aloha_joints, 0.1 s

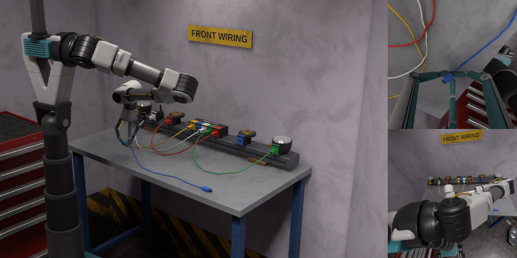R joints 55 57 -100 139 40 -66 -77, 350 -98 67, 12 24 -96, -97 24 -6, 15, tips 0 -18 199, 9 6 197, -11 7 198. Torso joints 527. Base. Camera -1344 -1517 885, 81 50 -32, 52 -85 0
[0.952, 0.991, -1.749, 2.418, 0.693, -1.153, -1.348, 0.09, 0.000, -0.018, 0.199, 0.009, 0.006, 0.197, -0.011, 0.007, 0.198, 0.527, 0.000, 0.000, 0.000]

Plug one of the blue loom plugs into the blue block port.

[0.973, 1.050, -1.679, 2.397, 0.742, -1.165, -1.212, 0.00, 0.000, -0.003, 0.194, 0.001, -0.004, 0.193, -0.005, -0.003, 0.195, 0.527, 0.000, 0.000, 0.000]
